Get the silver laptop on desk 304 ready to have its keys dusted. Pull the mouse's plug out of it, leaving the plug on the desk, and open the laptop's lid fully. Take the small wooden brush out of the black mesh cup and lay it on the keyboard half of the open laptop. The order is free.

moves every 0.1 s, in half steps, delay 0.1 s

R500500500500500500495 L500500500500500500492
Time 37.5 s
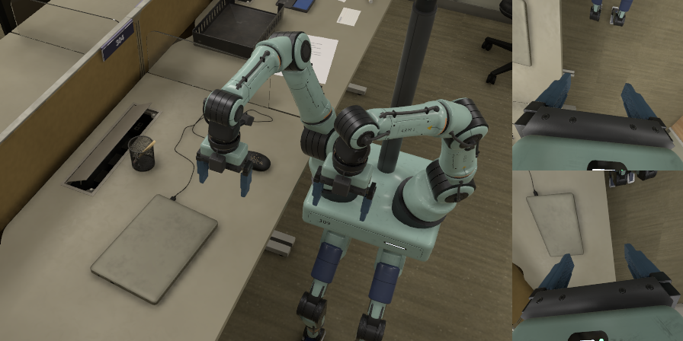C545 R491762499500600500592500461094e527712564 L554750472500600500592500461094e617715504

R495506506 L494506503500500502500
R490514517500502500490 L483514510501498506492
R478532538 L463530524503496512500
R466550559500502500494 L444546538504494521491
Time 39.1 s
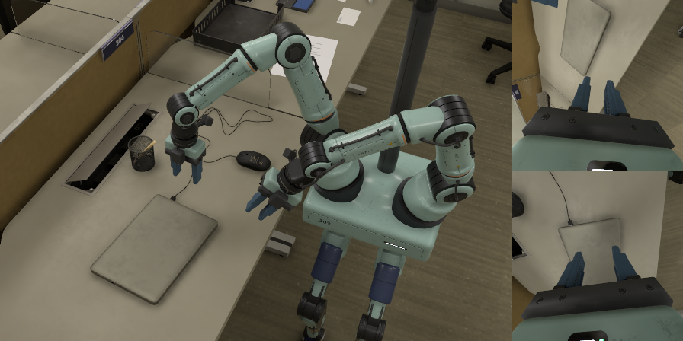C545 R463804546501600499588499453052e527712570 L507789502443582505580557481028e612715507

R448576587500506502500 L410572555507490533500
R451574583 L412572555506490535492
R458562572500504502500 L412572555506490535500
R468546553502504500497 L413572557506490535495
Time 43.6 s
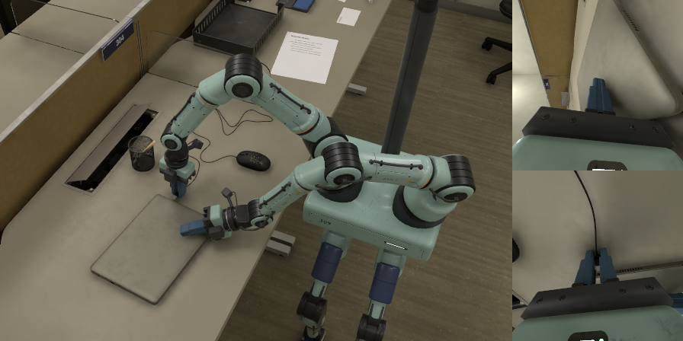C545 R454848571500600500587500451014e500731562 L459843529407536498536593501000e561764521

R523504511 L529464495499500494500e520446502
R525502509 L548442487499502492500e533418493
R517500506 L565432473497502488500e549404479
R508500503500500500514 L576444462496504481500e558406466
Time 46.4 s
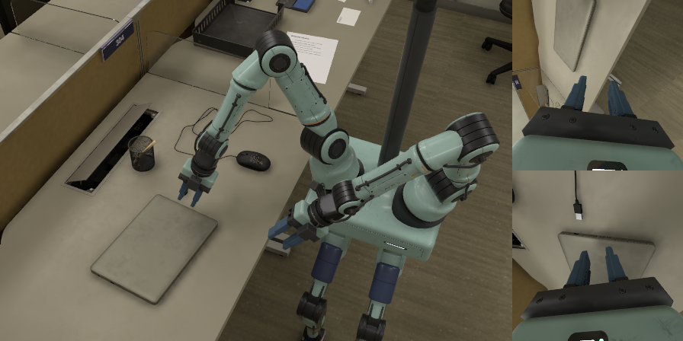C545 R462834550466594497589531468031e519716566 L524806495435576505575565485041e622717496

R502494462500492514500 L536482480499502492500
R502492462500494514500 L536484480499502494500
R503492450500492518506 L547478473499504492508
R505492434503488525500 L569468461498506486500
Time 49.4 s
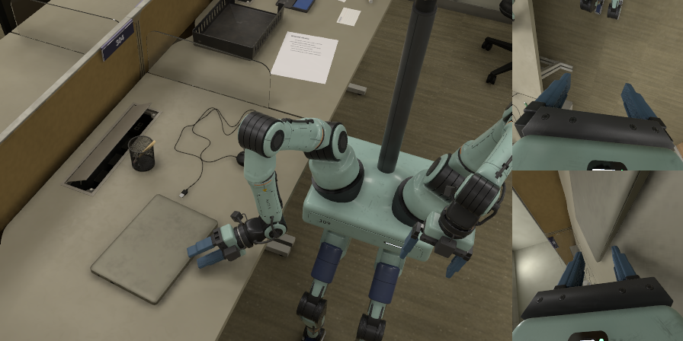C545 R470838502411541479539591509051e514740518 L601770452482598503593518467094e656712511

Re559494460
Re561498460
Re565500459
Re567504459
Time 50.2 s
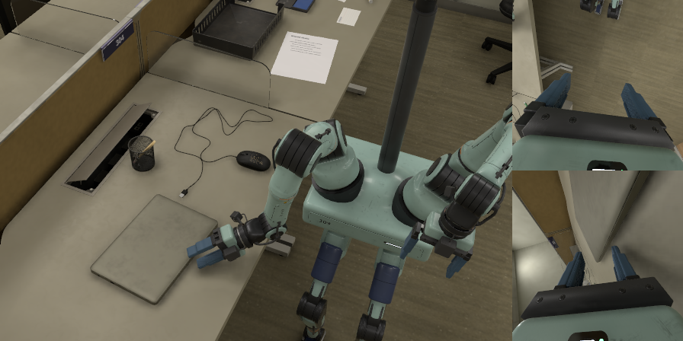C545 R469839503411540479539591509051e532741506 L601770452482598503593518467094e656712511

R476512514e487514495
R483502510
R487492507
R487480507
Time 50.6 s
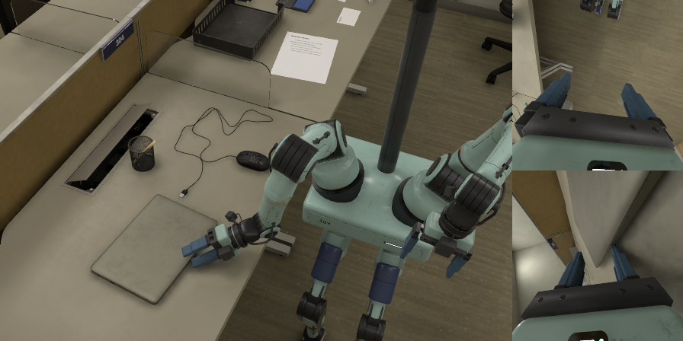C545 R466840504411541479540591509051e530743505 L601770452481598503593519467094e656712511

R485470508
R483458510
R485446510
R483430510e503432563
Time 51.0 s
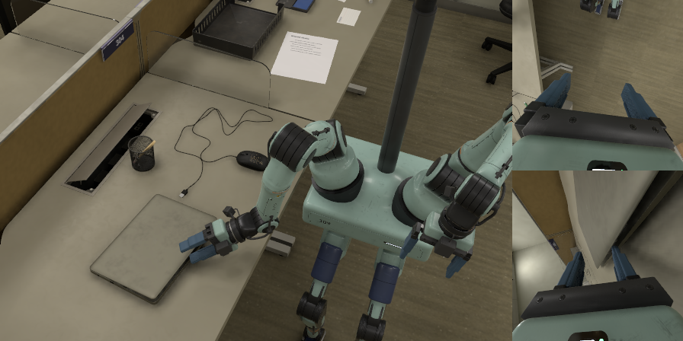C545 R464835505411541479540591509051e530739509 L601770452482598503593518467094e656712511

R478418514e503424581
R468404519e496414608
R459394524e487414639
R449394529500498502500e474424666
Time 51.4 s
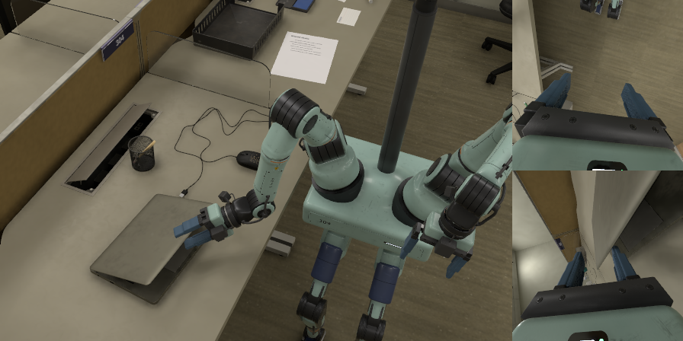C545 R459818508411541479540591509051e529722529 L601770452481598503593519467094e656712511

R442400532500494502500e457446691
R436412535500492502500
R434424537502492502500
R427434540502494502500
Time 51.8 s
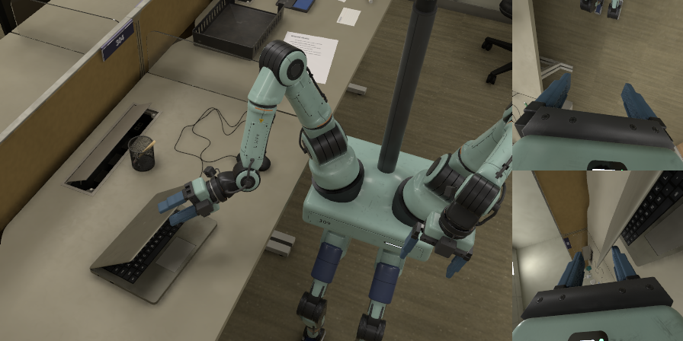C545 R451804513412541476540591510051e523715555 L601770452481598503593519467094e656712511

R414436549
R403440556500500502500e489526607
R395448561500504502500
R391462563500506502500
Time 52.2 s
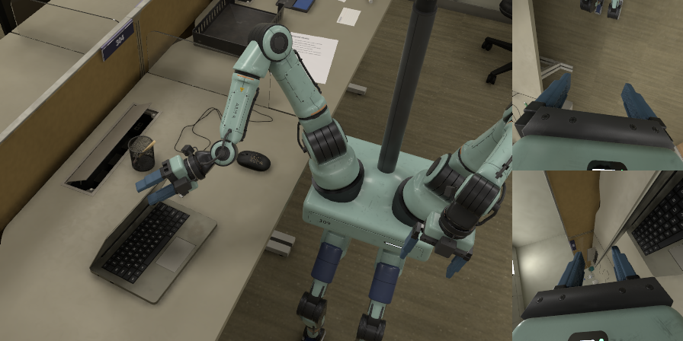C545 R434792522412541475540591511051e516720586 L601770452481598503593519467094e656712511

R387476564500510502500
R385490564500514502500
R387502564500516500500
R391514561502516500500
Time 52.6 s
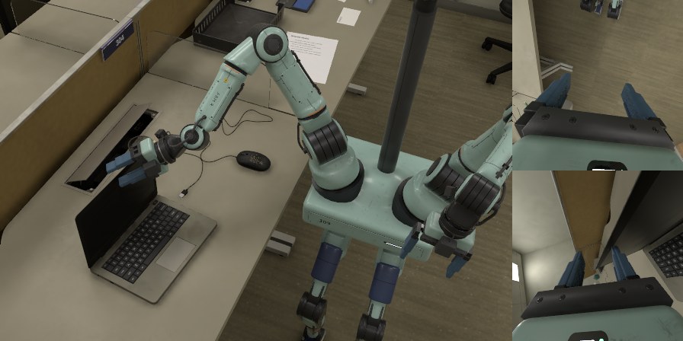C545 R416789532411541480540591508051e514721585 L601770452481598503593519467094e656712511

R401526556502514500500
R418534548500512500500
R437534540500508500500
R455530529500506500500
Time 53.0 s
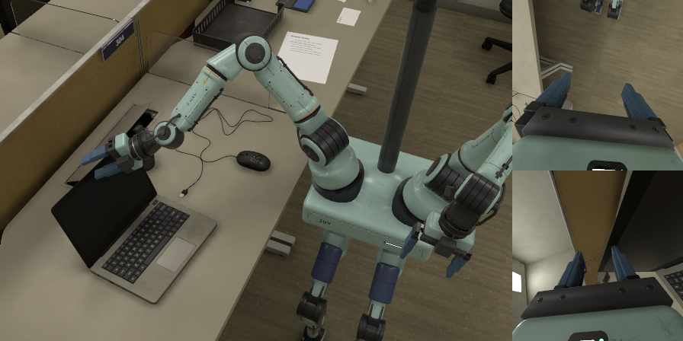C545 R399793542410541487541591505051e505729586 L601770452481598503593519467094e656712511

R468524519
R479516512
R489510507500502500500
hold
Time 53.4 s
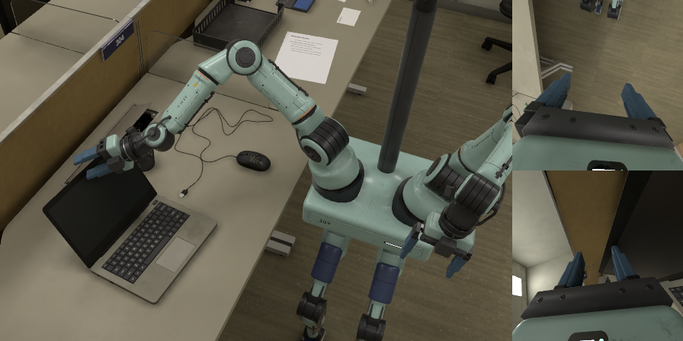C545 R393797545409541489541591505051e499735589 L601770452481598503593519467094e656712511

hold
R508496497498504498500
R517492494494510495500
R529484491489518491500
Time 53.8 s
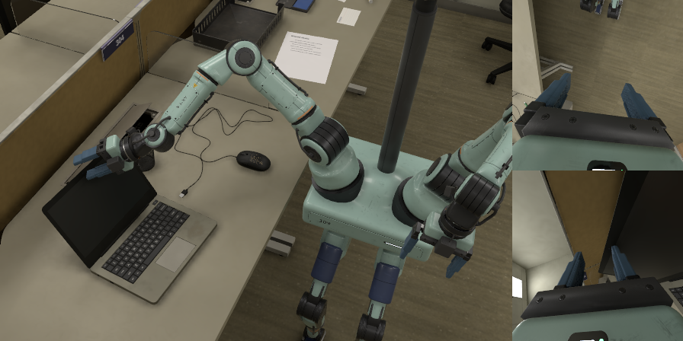C545 R394797545409541491541591503051e499736589 L601770452482598503593518467094e656712511

R541484494485524488500e529456457
R542488506482530484500
R540498524482534482500
R532506536480536482500
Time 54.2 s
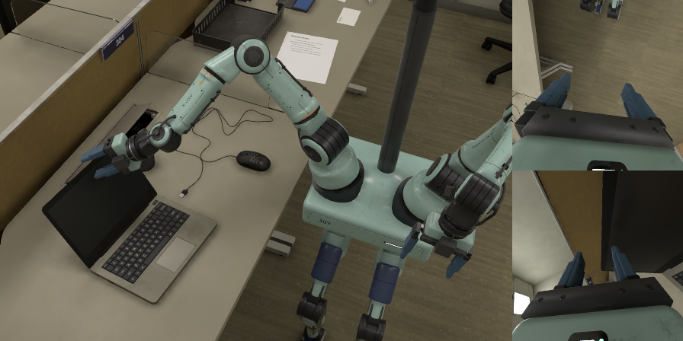C545 R401795546413549502548586485051e505727581 L601770452482598503593518467094e656712511

R532510544480536482500
R530512543478536482500
R529512545480536482500
R529512545480534482500
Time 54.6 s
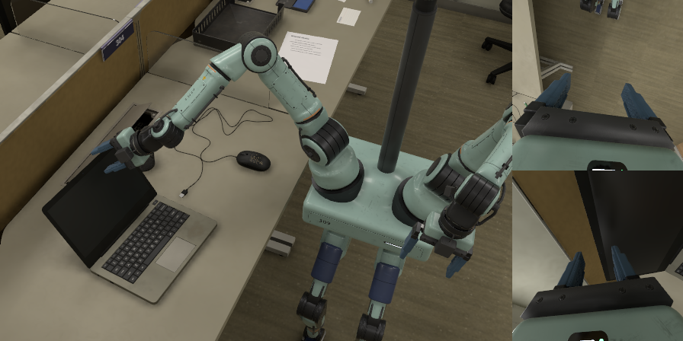C545 R406797552419558512552579466051e508724579 L601770452482598503593518467094e656712511

R529514547480534482500
R531512546478534482500
R532512544478536482500
R532512544480536482500
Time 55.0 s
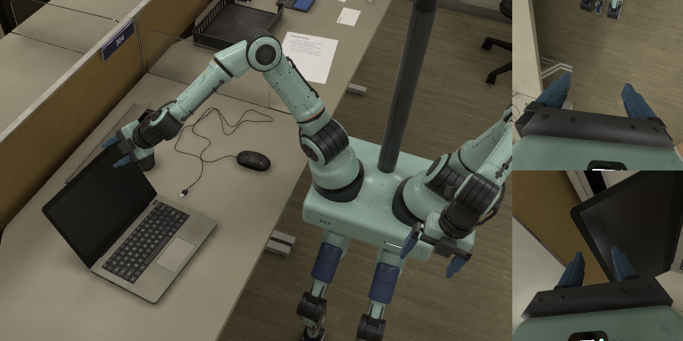C545 R412799561430569520550567445051e511722578 L601770452482598503593518467094e656712511

R532512544480536480500e508496505
R532514544480534480500
R530514543480536482500
R530516543480536482500
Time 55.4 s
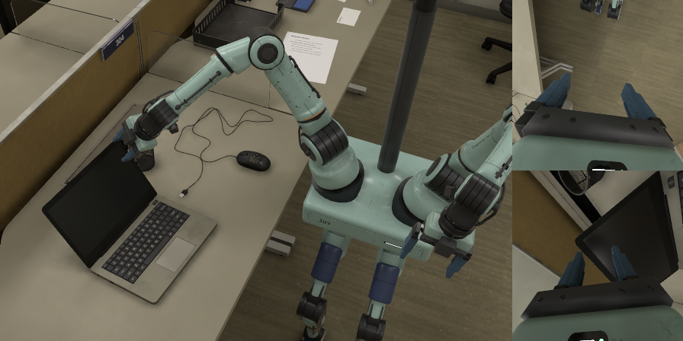C545 R418801569445580525541551425051e513721579 L601770452482598503593518467094e656712511

R530518543478536482500
R530522543478534482500
R530524543480534482500
R528524541480534482500
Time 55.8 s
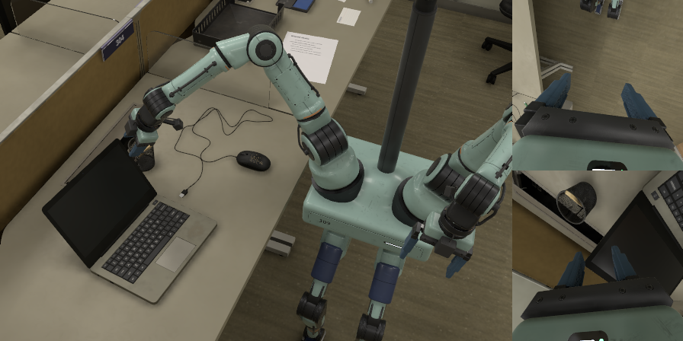C545 R423804576458588524530538413051e512722583 L601770452482598503593519467094e656712511

R528524541480536482500
R528524543478536482500
R530524541478536482500
R530524541480536482500
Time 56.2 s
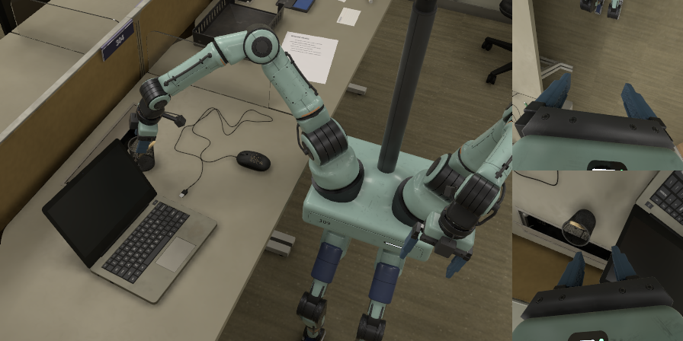C545 R428809584474594519513524404051e511725590 L601770452482598503593519467094e656712511

R528522541480534482500
R528522541480534482500
R528522539480534482500
R526522537480534482500
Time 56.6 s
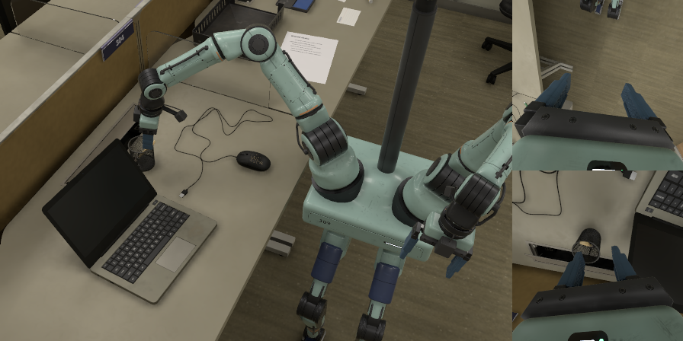C545 R433813591488599511494510401051e509729597 L601770452482598503593519467094e656712511

R525520533482532484500
R519516526485526486500
R514510520489516491500
R507504511494508495500
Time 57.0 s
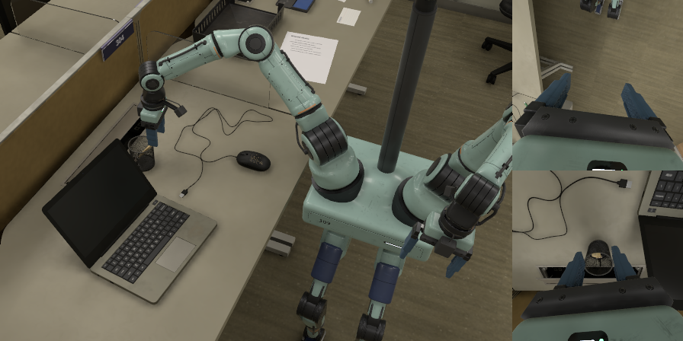C545 R437816597499600502476501403051e509733603 L601770452482598503593519467094e656712511

R502502504
hold
hold
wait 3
R492510501500500500489
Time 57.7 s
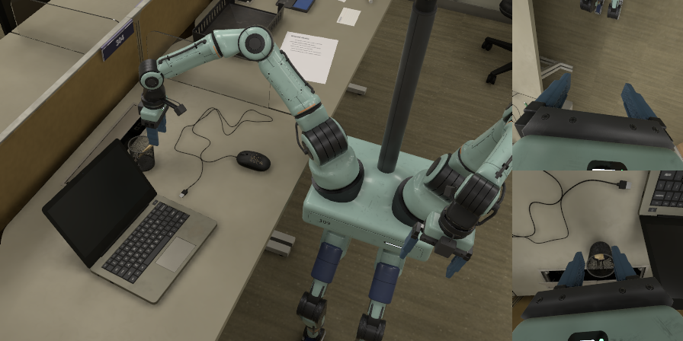C545 R437816597500600500474500403051e509734604 L601770452482598503593518467094e656712511

R483522504
R473538507500498500500
R469544511
R473538507500498500500
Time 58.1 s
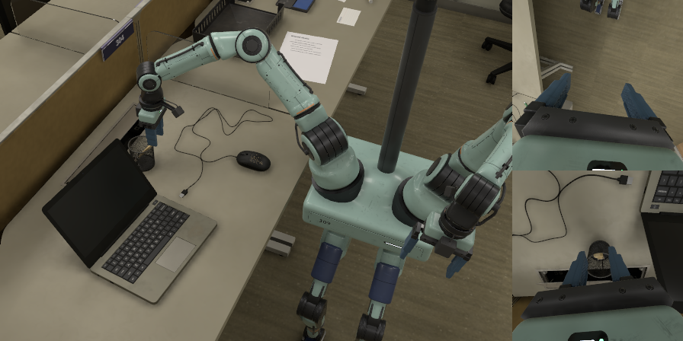C545 R435820598500600500474500403040e506738605 L601770452481598503593519467094e656712511

R481526506
R492514503
hold
hold
